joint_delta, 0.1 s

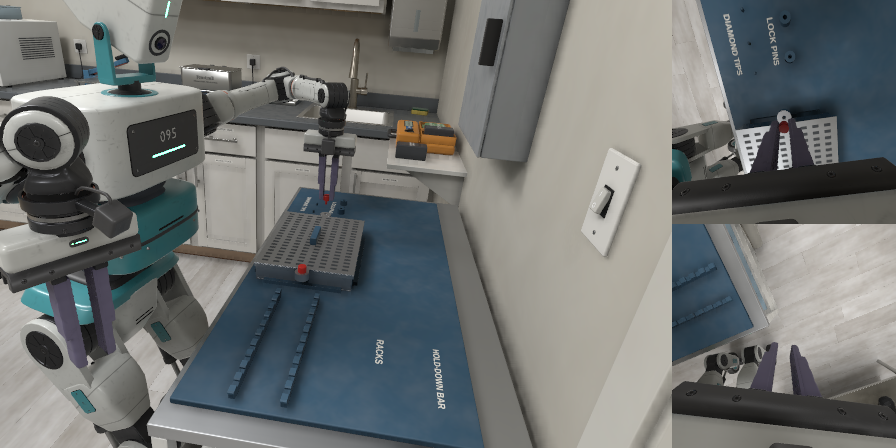R joints 137 85 -114 119 -75 108 56, 330 -400 159, 0 0 -100, -36 -93 0, 22. L joints 123 72 -112 118 103 -93 -35, 376 333 113, 0 0 -100, 98 18 0, 16. Torso joints 310. Base. Camera 711 -708 533, -25 87 -42, 95 31 7

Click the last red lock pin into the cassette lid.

L489504496503489511499484 B500500500
